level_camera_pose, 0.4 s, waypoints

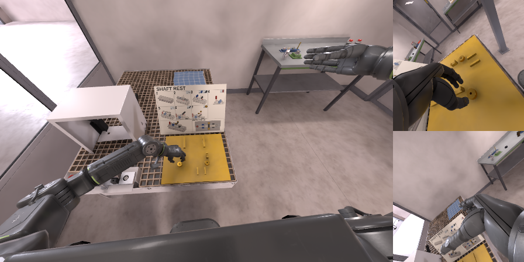R 302 146 361, -89 21 40, 44 24 87, 81, tips 13 -10 103, 18 89 104, 3 90 105, -11 90 102, -24 88 86. L -99 621 295, 0 100 1, -96 1 -29, 29, tips 13 -18 104, 20 -61 105, 5 -60 105, -8 -34 55, -18 -33 50. Base. Camera 1599, 0 79 62, 100 0 0
R575536340411521540544524587081t500500500i500500500m500500500r500500500l500500500 L475655324500600501404501471029t500500500i500500500m500500500r500500500l500500500 B500500500

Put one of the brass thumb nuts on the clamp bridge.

L477658324500600500404500471029r500500499
